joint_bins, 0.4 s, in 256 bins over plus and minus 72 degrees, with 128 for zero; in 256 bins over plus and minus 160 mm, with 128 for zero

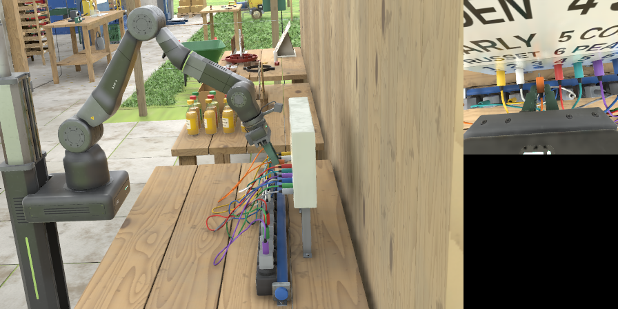R joints 6 44 75 3 36 -6, 698 -125 200, 42 -1 -91, -3 -100 0, 15. Torso joints 503. Base. Camera 717 -1882 794, -8 95 -31, 100 6 -7

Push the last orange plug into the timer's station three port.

128 131 122 128 130 129 1 128 128 128 128
